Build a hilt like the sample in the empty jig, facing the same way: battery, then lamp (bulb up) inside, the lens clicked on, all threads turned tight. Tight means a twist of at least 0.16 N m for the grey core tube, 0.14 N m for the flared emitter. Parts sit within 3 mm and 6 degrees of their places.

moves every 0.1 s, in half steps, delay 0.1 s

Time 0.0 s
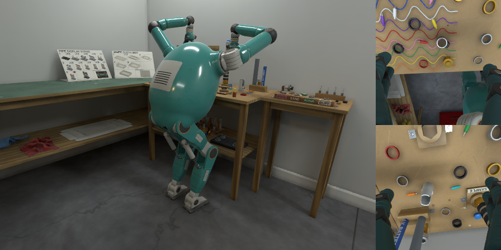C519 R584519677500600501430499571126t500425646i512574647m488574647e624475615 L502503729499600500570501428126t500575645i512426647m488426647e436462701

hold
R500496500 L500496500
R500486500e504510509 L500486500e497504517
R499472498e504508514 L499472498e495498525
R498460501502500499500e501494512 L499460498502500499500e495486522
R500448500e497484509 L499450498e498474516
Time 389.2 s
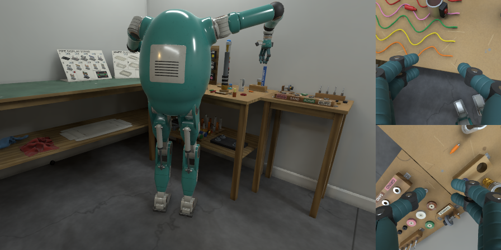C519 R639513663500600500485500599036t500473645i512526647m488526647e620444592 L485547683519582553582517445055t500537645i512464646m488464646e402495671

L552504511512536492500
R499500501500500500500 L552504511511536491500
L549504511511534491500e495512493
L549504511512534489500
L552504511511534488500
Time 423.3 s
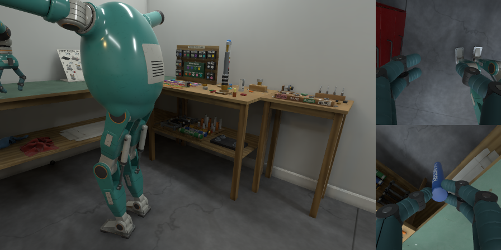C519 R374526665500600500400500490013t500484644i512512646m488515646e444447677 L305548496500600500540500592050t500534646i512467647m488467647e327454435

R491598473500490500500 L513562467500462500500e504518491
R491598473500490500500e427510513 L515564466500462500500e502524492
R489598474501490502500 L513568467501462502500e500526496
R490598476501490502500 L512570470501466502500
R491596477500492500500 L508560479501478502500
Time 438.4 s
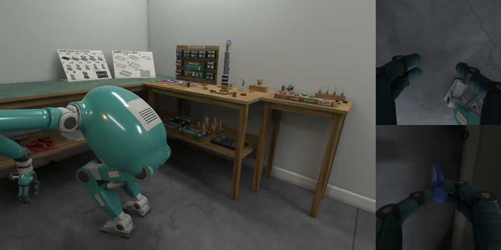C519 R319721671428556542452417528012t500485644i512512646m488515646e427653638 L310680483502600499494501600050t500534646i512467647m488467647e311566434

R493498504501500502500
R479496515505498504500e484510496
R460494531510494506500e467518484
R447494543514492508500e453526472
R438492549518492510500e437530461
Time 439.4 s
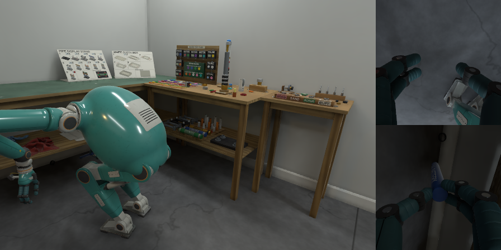C519 R298719686418536544462408505012t500485644i512512646m488515646e404662626 L310680483502600499494501600050t500534646i512467647m488467647e311566434

R471506487513502511500
R478506483511502507500
R488504488506502506500
R497502495
R500500500
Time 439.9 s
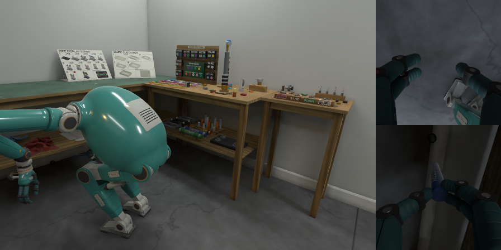C519 R292721683416526548469405497012t500485644i512512646m488515646e390664616 L310680483502600499494501600050t500534646i512467647m488467647e311566434

hold
hold
hold
R500500500
R502510499e506510506 L500510500e497506502
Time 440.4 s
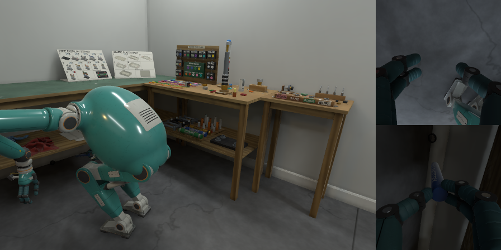C519 R292721683416526548469405498012t500485644i512512646m488515646e390664616 L310680483502600499494501600050t500534646i512467647m488467647e311566434

R502526499e509526511 L500526500e491520505
R503540501e509538511 L502540499e486532508
R498542501e503540510 L498542501e486536508
R498540501e501538509 L499540498e488534507
R498530501e501530506 L499532498e491528505
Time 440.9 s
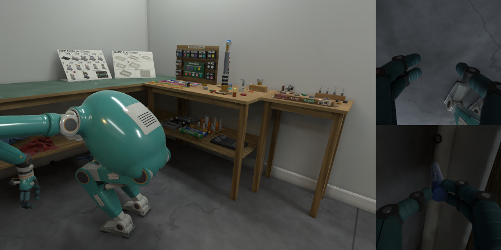C519 R292730683416526548469405498012t500485644i512512646m488515646e391670619 L310689483503600499494501600050t500534646i512467647m488467647e308573436

R500516500e503516505 L502518499e497516502
Re502504503 L500506500501500502500
L500502500
hold
hold
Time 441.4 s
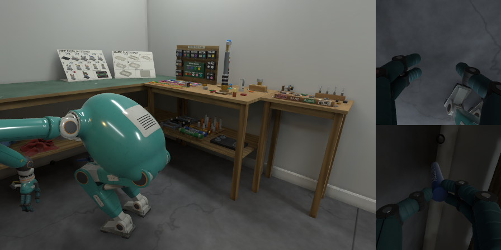C519 R292733683416526548469405498012t500485644i512512646m488515646e391674620 L310692483502600499494501600050t500534646i512467647m488467647e307576436

hold
L499502503
L500506507504498500500
L499514517509494499500
Rt500530483i500476487 L499524529513492499500
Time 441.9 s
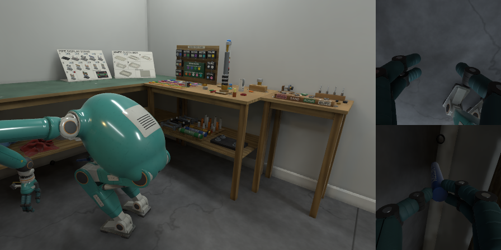C519 R292733683416526548469405498012t500485644i512512646m488515646e391674620 L310693484502600501493499600050t500534646i512467647m488467647e308577436

L497532539520488498500
L496536549524486497500
L498540559527484498500e523576479
L497544569528484497500
L498546575532482495500
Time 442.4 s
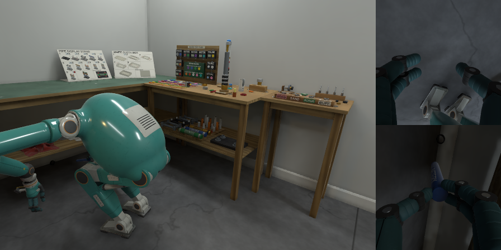C519 R292733683416526548469405498012t500485644i512512646m488515646e391674620 L310702498503598522481479596050t500534646i512467647m488467647e311592431

L499546584535480496500
L500542591535480496500
L503538596536480495500
L505534595535480496500
L508530595534480494500
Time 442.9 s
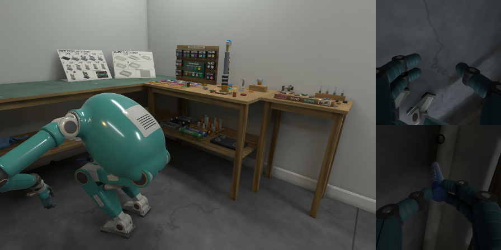C519 R292733683416526548469405498012t500485644i512512646m488515646e391674620 L309713522501586551463452580050t500534646i512467647m488467647e320619431

L507524594531482493500e528584532
L508520588529484494500
L508514579525488495500
L510508568520490495500
L509504558516490495500
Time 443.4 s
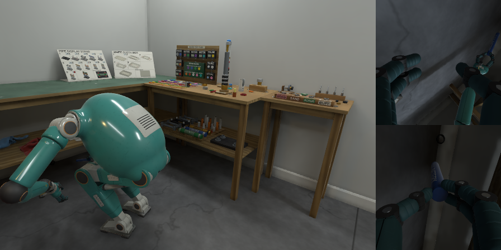C519 R292733683416526548469405498012t500485644i512512646m488515646e391674620 L311718545496570572450437559050t500534646i512467647m488467647e328641439

L507504543512492497500
L505502527508496498500
L503502512504498500500
hold
L500500500500500500500
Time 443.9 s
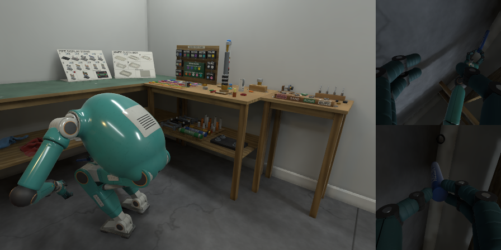C519 R292733683416526548469405498012t500485644i512512646m488515646e391674620 L312719554493564577445433550050t500534646i512467647m488467647e333649445

hold
hold
B503501500
B512504500
B526507500
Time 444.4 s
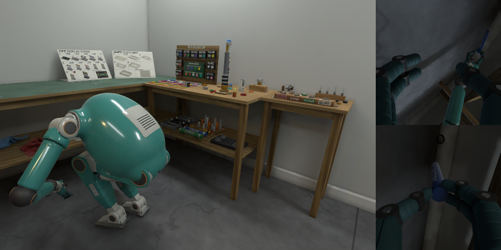C519 R291733683416526548470405498012t500485644i512512646m488515646e391674620 L311719554494564577445433551050t500534646i512467647m488467647e332649445

B539511500
B550514500
B556516500
B559517500
B559518500
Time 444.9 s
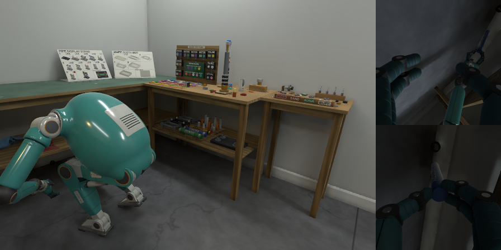C519 R266733684416526548469405498012t500485644i512512646m488515646e369674621 L286719555494564577445433551050t500534646i512467647m488467647e310649446

B555516500
B547514500
B537511500
R502498499t500530484m500467481 B525507500
B512503500
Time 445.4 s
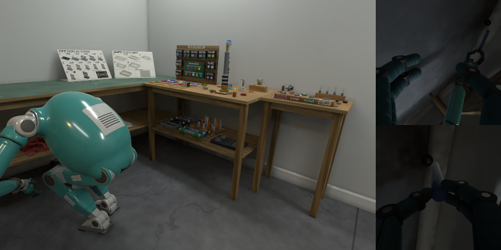C519 R240733686416526548469405498012t500485644i512512646m488515646e340674623 L260719557494564577445433551050t500534646i512467647m488467647e282649448

hold
hold
hold
hold
hold
B503499500
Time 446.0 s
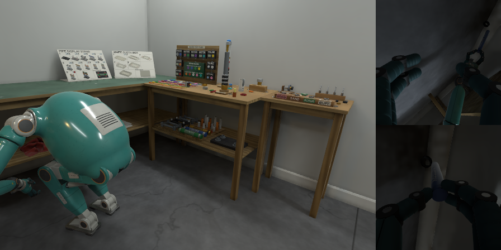C519 R238733686416526548469405498012t500485644i512512646m488515646e337674623 L258719557494564577445433551050t500534646i512467647m488467647e279649448

B513496500
B526493500
B535491501
B531492501
B518495500
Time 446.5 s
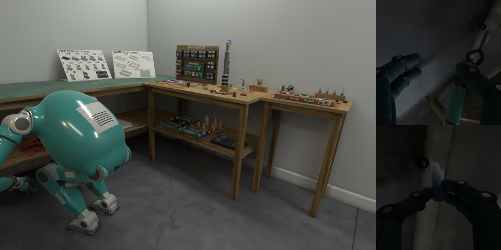C519 R229733692416526548469405498012t500485644i512512646m488515646e330674628 L249719563493564577445433551050t500534646i512467647m488467647e271649453

hold
hold
hold
hold
hold
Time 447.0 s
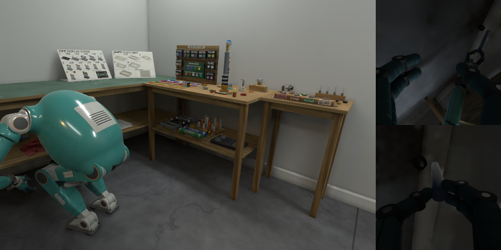C519 R227733694416526548469405498012t500485644i512512646m488515646e326674631 L247719565494564577445433551050t500534646i512467647m488467647e267649456

R496504505499500498500
R492508507498500497500
R491510508498500497500
R494510506498500497500
R496506505
R497504502499500498500
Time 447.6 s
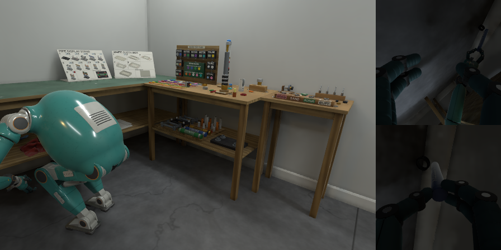C519 R225735695417529548467406499012t500485644i512511646m488515646e323674633 L247719565494564577445433551050t500534646i512467647m488467647e267649456

R498504501499500498500
hold
R500502500
R500500500500500500500
R500500500
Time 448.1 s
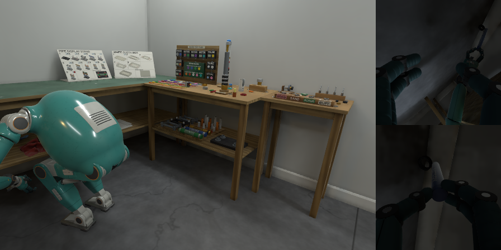C519 R225736695417531548465406500012t500485644i512511646m488515646e323674634 L247719565494564577445433551050t500534646i512467647m488467647e267649456

hold
hold
R503500498
R510500497
R514500496
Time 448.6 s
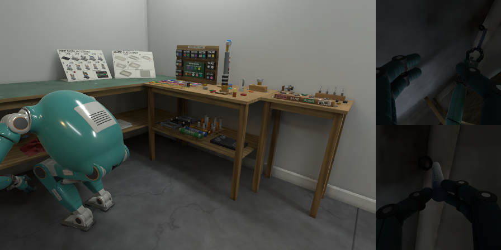C519 R225736695418531548465406500012t500485644i512511646m488515646e323674633 L247719565494564577445433551050t500534646i512467647m488467647e267649456

R514500496
R513502495
R514502496
R514504496
R514504496
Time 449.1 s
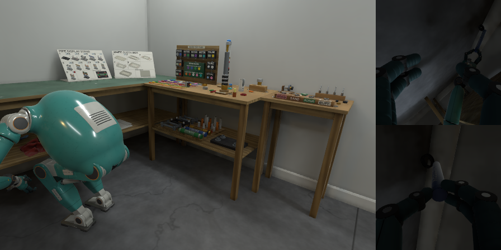C519 R229737694418531548465406500012t500484644i512511646m488515646e326674632 L247719565494564577445433551050t500534646i512467647m488467647e267649456

R514504496
R514504496
hold
R502500499
hold
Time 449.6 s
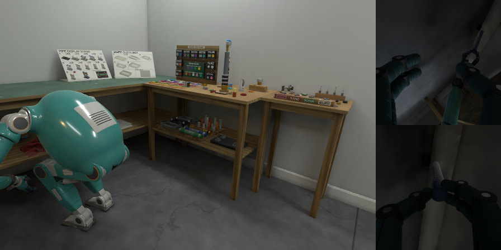C519 R232738693418531548465406500012t500484644i512511645m488515646e329674631 L247719565494564577445433551050t500534646i512467647m488467647e267649456

hold
hold
hold
hold
R499502510500500500500
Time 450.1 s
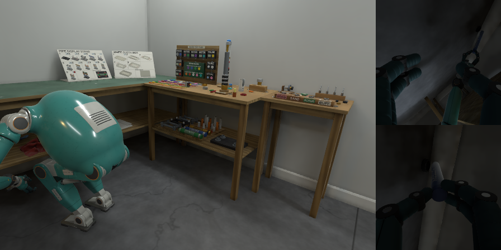C519 R232738693418531547465406500012t500484644i512511645m488515646e329674631 L247719565494564577445433551050t500534646i512467647m488467647e267649456

R498506520499500498500
R496510521498500497500
R496512516498500497500
R497512511498500497500
R498510504498500497500
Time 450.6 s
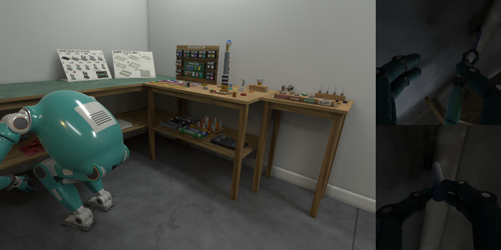C519 R231740698419534547462407502012t500484644i512511645m488515646e326674636 L247719565494564577445433551050t500534646i512467647m488467647e267649456

R498506501
R498506501499500498500
R498506501499500498500
R498504501499500498500
R500502500
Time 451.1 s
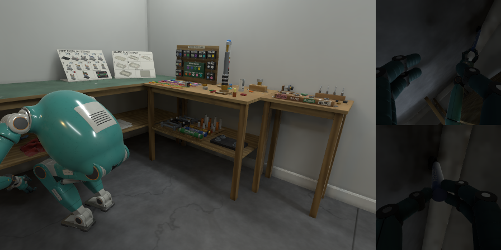C519 R230743698419537546460408503012t500484644i512511645m488515646e325674637 L247719565494564577445433551050t500534646i512467647m488467647e267649456

hold
hold
B499500500
R500500500 B490502500
B476505500
B462508499
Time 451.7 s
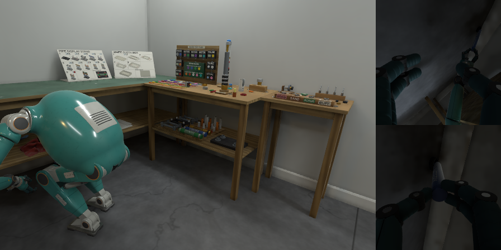C519 R233743697420537546460409503012t500484644i512511645m488515646e326674637 L249719564494564577445433551050t500534646i512467647m488467647e268649455

B458508499
B463507499
B477505500
hold
hold
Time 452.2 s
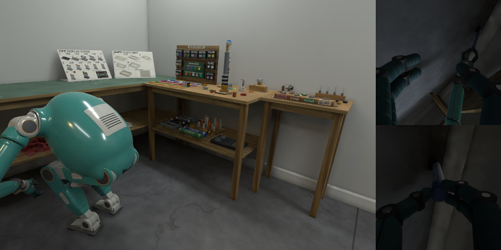C519 R248742688420537547460408503012t500484644i512511645m488515646e342673627 L264719554494564577446433551050t500534646i512467647m488467647e284649446

hold
hold
hold
hold
B498500500
B493501500
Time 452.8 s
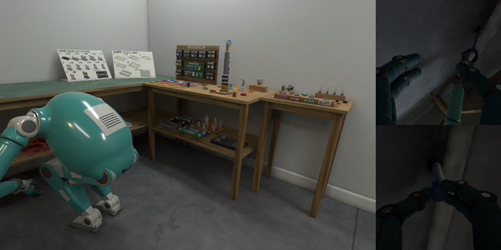C519 R248743688420537547460409503012t500484644i512511645m488515646e342674627 L264719555494564577445433551050t500534646i512467647m488467647e284649446

B486502500
B477503500
B468504499
B460505499
B454506499
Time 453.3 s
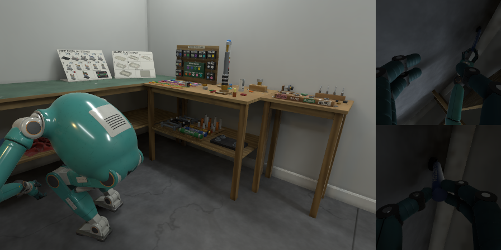C519 R258743683420537547460409503012t500484644i512511645m488515646e350674623 L274719550494564577445433551050t500534646i512467647m488467647e292649442

B449507499
B443508499
B439508499
B434509499
B431509499
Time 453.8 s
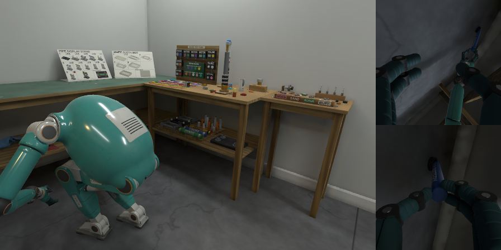C519 R285743670420537547460409504012t500484644i512511645m488515646e376674610 L301719537494564577446433551050t500534646i512467647m488467647e317649429

B430509499
B428509499
B428510499
B430510499
B432509499
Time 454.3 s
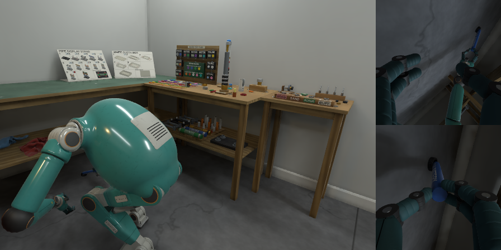C519 R320743653420537547460408504012t500484644i512511645m488515646e410674593 L335719519494564577446433551050t500534646i512467647m488467647e351649412

B435508499
B438508499
B443508499
B449507500
B456506500
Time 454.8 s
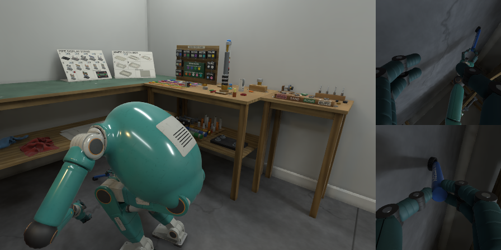C519 R350743638420537548460408504012t500484644i512511645m488515646e441674577 L364719504494564577446433551050t500534646i512467647m488467647e381649396

B462505499
B469504499
B478503500
B486502500
hold
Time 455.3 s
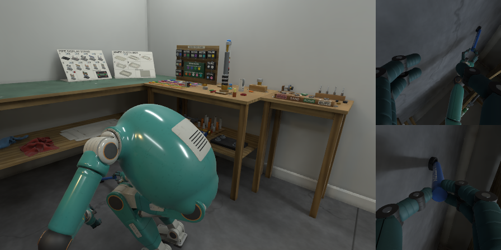C519 R365743630420537548460408504012t500484644i512511645m488515646e458674568 L380719496495564577446433551050t500534646i512467647m488467647e398649387

hold
hold
R502482499501500502500 B499500500
R502464499502500503500
R503450498503500505500
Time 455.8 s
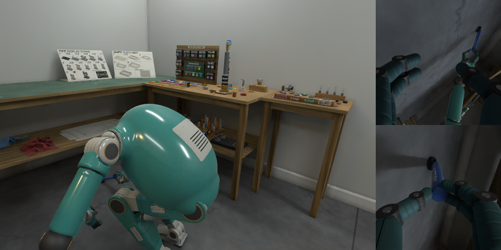C519 R366740629420536548460408504012t500484644i512511645m488515646e460674567 L380719496495564577446433551050t500534646i512467647m488467647e399649387

R502446499503500505500
R502464499
hold
R500498500501500502500
hold
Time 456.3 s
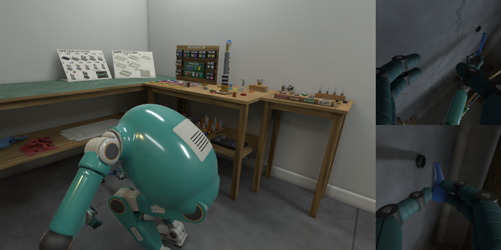C519 R367732629419534548462407502012t500484644i512511645m488515646e468674565 L380719496495564577446433551050t500534646i512467647m488467647e399649387

hold
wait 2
R499496503
R497492507499500498500
R493486511498502497500
R490480514498502497500
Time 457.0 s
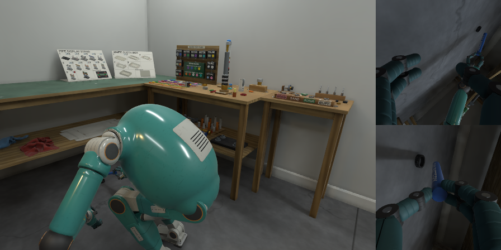C519 R366731630419535548462408503012t500484644i512511645m488515646e468674566 L380719496495564577446433551050t500534646i512467647m488467647e399649387

R485474514497502495500
R482470516495502491500
R480466517494504490500
R479462515493504488500
R476460510492504486500
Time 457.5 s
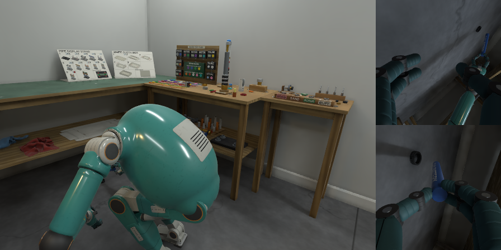C519 R362724634423542549456411508012t500484644i512511645m488515646e468673570 L380719496495564577446433551050t500534646i512467647m488467647e399649387

R474458507492502486500e491490543
R474456500491502485500e490486553
R477454493488504481500e487484555
R477456481486504481500e480482555
R479458473485504479500e474476561
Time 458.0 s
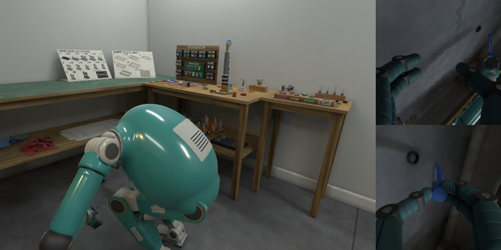C519 R356714635432557546443419517012t500484644i512511645m488515646e465670582 L380719496495564577446433551050t500534646i512467647m488467647e399649387

R484462463483504476500e471472563
R493464450482506474500e464466564
R503468437478506471500e463460565
R517474424476508468500e461454566
R538480406471508464500e464450567
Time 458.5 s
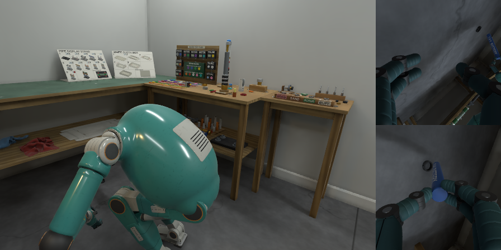C519 R353704623450578537428438533012t500484644i512511645m488515646e457662598 L380719496495564577446433551050t500534646i512467647m488467647e399649387

R569486394470510462500e477448561
R598494395470508462500e500452554
R618496406469506465500e522456547
R629498423474504469500e542460542
R624494442478500476500e554462535
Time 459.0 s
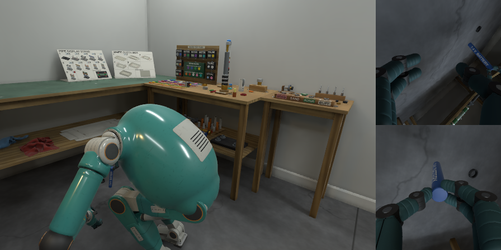C519 R374701596480597517417474550012t500484644i512511645m488515646e455649613 L380719496495564577446433551050t500534646i512467647m488467647e399649387

R613492459481498481500e558464530
R596490473486498485500e553464526
R577490483490498487500e544466522
R558492490492498491500e534470517
R541494494494498494500e526478512
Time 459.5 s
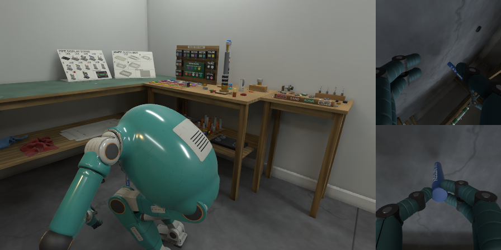C519 R402699586497600503414496551012t500484644i512511645m488515646e469639621 L380719496495564577446433551050t500534646i512467647m488467647e399649387

R526494496e517484508
R512496497496500498500
R504498500
hold
Ri500477488m500467480
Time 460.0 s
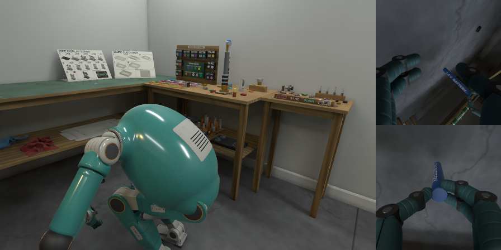C519 R409698585500600500413500550012t500484644i512511645m488515646e473636623 L380719496495564577446433551050t500534646i512467647m488467647e399649387

hold
B502500499
B506502493
B514504483
B523507472
